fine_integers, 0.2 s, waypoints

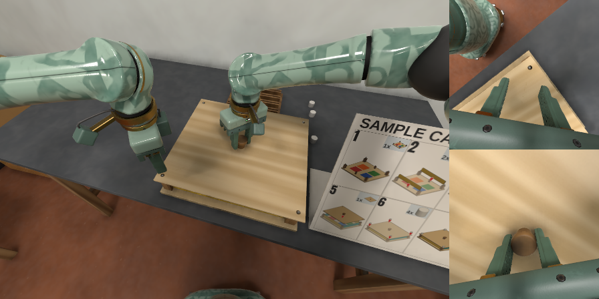R 520 -48 95, -1 -1 -100, -47 88 0, 33. L 412 149 165, 1 0 -100, 92 39 1, 46. Base. Head 0 52. Camera 162 0 517, 62 0 -79, 0 -100 0
51962,-4791,9524,7657,-30369,71,3299,41206,14869,16477,17296,26189,105,4622,0,0,0,-10,9060

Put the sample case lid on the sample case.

51917,-4780,9107,7651,-30366,89,2295,41206,14873,16475,17296,26189,107,4622,21,-10,-3,-8,9060
